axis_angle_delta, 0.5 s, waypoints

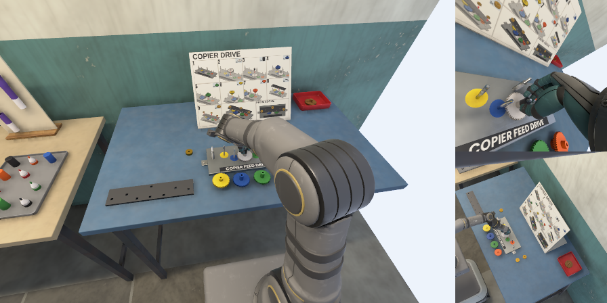R 506 3 53, 3 -4 -100, 73 -69 5, 14, tips 13 25 104, 20 52 105, 4 51 106. Base. Head -9 47. Camera 19 146 574, 68 -11 -73, -16 -99 0

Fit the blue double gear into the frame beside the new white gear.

position: -2.0 0.7 5.0; rotation: 0.00 0.02 1.00 24.4; gripper: 3.3; thumb: 0.0 -0.8 0.0; index: 0.0 1.0 0.0; middle: 0.1 1.1 -0.1
base: 0.0 0.0 0.0
